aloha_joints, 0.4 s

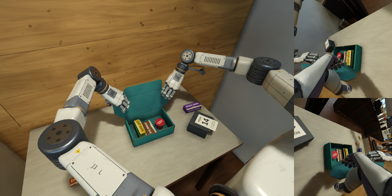R joints 87 29 -91 66 118 -73 -106, 644 -115 195, 37 8 -93, -62 76 -18, 65, tips 15 7 124, 21 87 125, 4 87 125, -13 87 122, -28 90 109. L joints 85 32 -86 55 118 -85 -122, 660 202 195, 35 -12 -93, 69 70 18, 66, tips 15 -6 124, 21 -87 126, 4 -87 126, -13 -87 121, -28 -89 109. Torso joints 754. Base. Camera 100 296 743, 68 -32 -66, -43 -90 0
[1.483, 0.566, -1.499, 0.955, 2.053, -1.478, -2.133, 0.68, 0.015, -0.006, 0.124, 0.021, -0.087, 0.126, 0.004, -0.087, 0.126, -0.013, -0.087, 0.121, -0.028, -0.089, 0.109, 1.523, 0.512, -1.589, 1.145, 2.064, -1.271, -1.855, 0.68, 0.015, 0.007, 0.124, 0.021, 0.087, 0.125, 0.004, 0.087, 0.125, -0.013, 0.087, 0.122, -0.028, 0.090, 0.109, 0.754, 0.000, 0.000, 0.000]

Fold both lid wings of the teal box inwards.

[1.470, 0.597, -1.507, 1.103, 2.008, -1.305, -1.860, 0.68, 0.015, -0.006, 0.124, 0.021, -0.087, 0.126, 0.004, -0.087, 0.126, -0.013, -0.087, 0.121, -0.027, -0.088, 0.109, 1.540, 0.500, -1.640, 1.230, 2.008, -1.104, -1.585, 0.67, 0.015, 0.007, 0.124, 0.021, 0.087, 0.125, 0.004, 0.087, 0.125, -0.013, 0.087, 0.122, -0.028, 0.090, 0.109, 0.753, 0.000, 0.000, 0.000]
